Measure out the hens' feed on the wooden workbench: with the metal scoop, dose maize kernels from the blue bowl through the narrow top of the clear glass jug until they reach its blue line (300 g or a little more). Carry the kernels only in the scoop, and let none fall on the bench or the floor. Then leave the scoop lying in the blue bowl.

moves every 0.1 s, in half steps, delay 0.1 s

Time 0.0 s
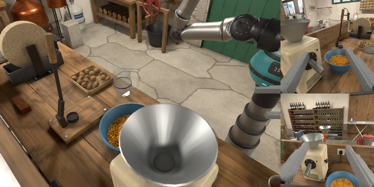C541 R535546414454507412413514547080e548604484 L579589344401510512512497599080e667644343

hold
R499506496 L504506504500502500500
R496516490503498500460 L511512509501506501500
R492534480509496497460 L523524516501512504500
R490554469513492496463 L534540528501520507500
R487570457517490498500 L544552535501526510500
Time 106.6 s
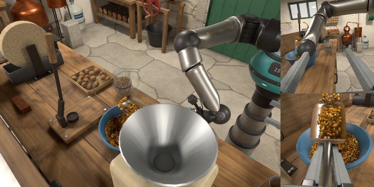C541 R513645371406534509515517597017e541583412 L605617363418492557557500582080e695653375

hold
hold
hold
hold
hold
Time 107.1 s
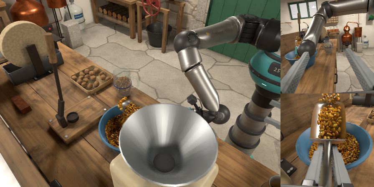C541 R513645371406534509515517597017e541583412 L605617363418492557557500582080e695653375

hold
hold
hold
hold
hold
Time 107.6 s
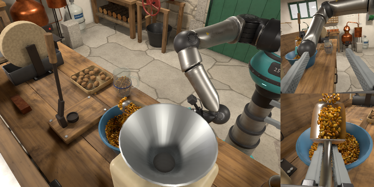C541 R513645371406534509515517597017e541583412 L605617363418492557557500582080e695653375

hold
hold
hold
hold
hold
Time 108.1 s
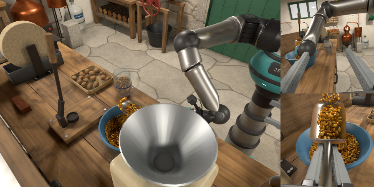C541 R513645371406534509515517597017e541583412 L605617363418492557557500582080e695653375

hold
hold
hold
hold
hold
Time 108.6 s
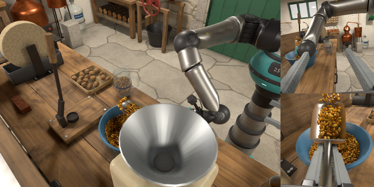C541 R513645371406534509515517597017e541583412 L605617363418492557557500582080e695653375

hold
hold
hold
hold
hold
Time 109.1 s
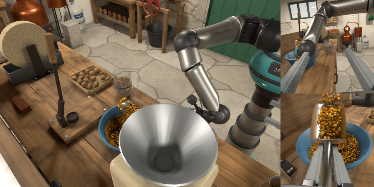C541 R513645371406534509515517597017e541583412 L605617363418492557557500582080e695653375

hold
hold
hold
hold
hold
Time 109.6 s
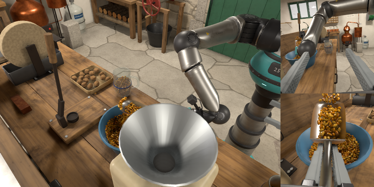C541 R513645371406534509515517597017e541583412 L605617363418492557557500582080e695653375

hold
hold
hold
hold
hold
